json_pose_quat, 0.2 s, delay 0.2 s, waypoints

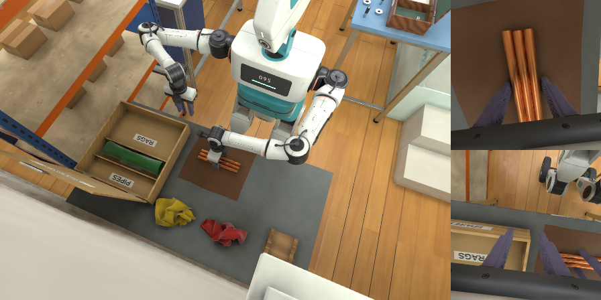R 297 -300 948, 0 0 -100, -6 100 0, 49. L 405 -80 817, 0 0 -100, -100 -7 0, 62. Base. Camera 798 172 1983, -36 -20 -91, -44 90 -2
{"right": {"position": [0.297, -0.300, 0.948], "rotation": [0.001, 0.032, -0.999, -0.001], "gripper": 0.049}, "left": {"position": [0.405, -0.080, 0.817], "rotation": [0.001, 0.730, -0.683, 0.000], "gripper": 0.062}, "base": [0.000, 0.000, 0.000]}

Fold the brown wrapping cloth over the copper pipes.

{"right": {"position": [0.297, -0.301, 0.948]}, "left": {"position": [0.405, -0.080, 0.843], "rotation": [-0.001, 0.730, -0.683, 0.002]}}
